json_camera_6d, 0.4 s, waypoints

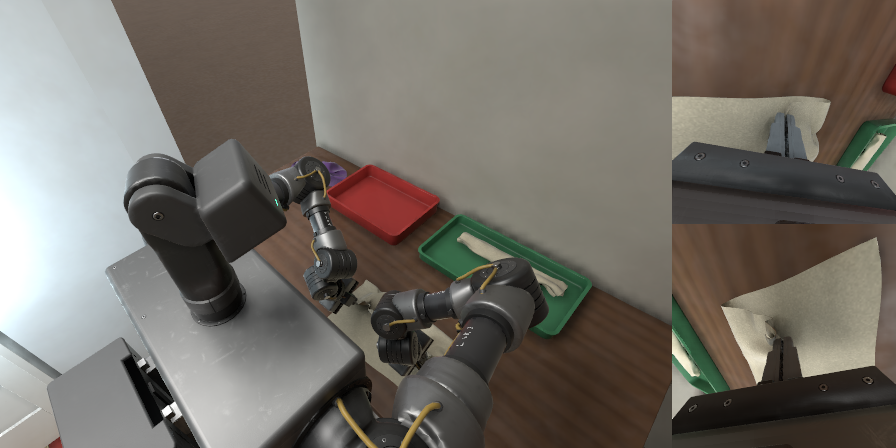R 221 346 934, 42 40 82, -60 79 -8, 2. L 49 230 1080, 43 39 82, 60 -80 7, 2. Base. Camera 1755, -9 -72 -68
{"right": {"position": [0.221, 0.346, 0.934], "rotation": [0.681, 0.458, -0.571, -0.602, 0.795, -0.080], "gripper": 0.002}, "left": {"position": [0.049, 0.230, 1.080], "rotation": [-0.680, -0.455, 0.574, 0.597, -0.799, 0.073], "gripper": 0.002}, "base": [0.000, 0.000, 0.000]}

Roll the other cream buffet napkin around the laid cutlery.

{"right": {"position": [0.220, 0.344, 0.933], "rotation": [0.682, 0.461, -0.568, -0.601, 0.796, -0.076], "gripper": 0.021}, "left": {"position": [0.049, 0.227, 1.077], "rotation": [-0.679, -0.457, 0.575, 0.601, -0.796, 0.076], "gripper": 0.020}, "base": [-0.001, 0.000, 0.000]}
